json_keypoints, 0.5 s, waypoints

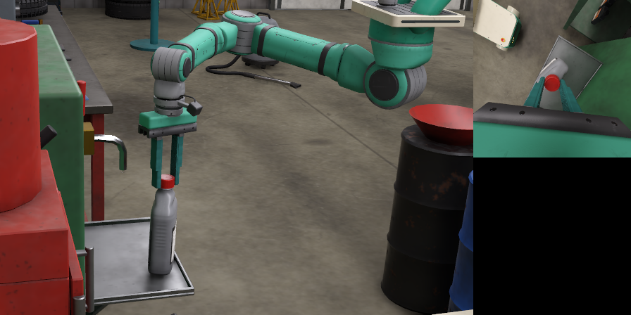R 611 -25 219, 2 1 -100, 94 35 2, 38. Camera 1001 1638 900, -30 -89 -34, -95 30 6
{"arm": {"points": [608.1, -25.9, 339.4, 583.2, -35.1, 218.8, 637.8, -14.9, 220.0]}}

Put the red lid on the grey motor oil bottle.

{"arm": {"points": [607.9, -24.6, 328.2, 583.8, -29.8, 208.3, 631.4, -19.5, 208.2]}}
